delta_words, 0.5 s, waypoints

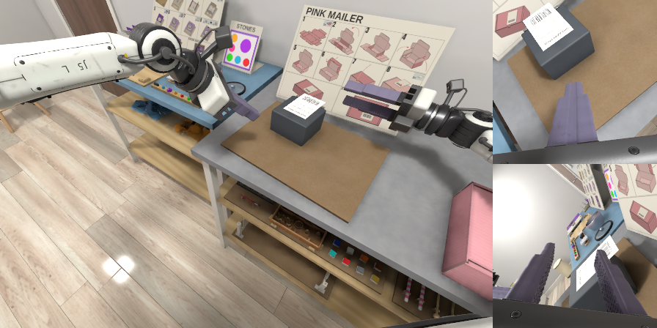R 269 312 518, -78 4 62, 34 87 37, 54. L 15 322 444, 59 73 35, 35 17 -92, 0. Base. Head -9 49. Camera 1265, 0 75 66, 100 0 0

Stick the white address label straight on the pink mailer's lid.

R left 8 down 53 away 38 tipaway 0 L right 0 tipaway 0 open 1 B500500500
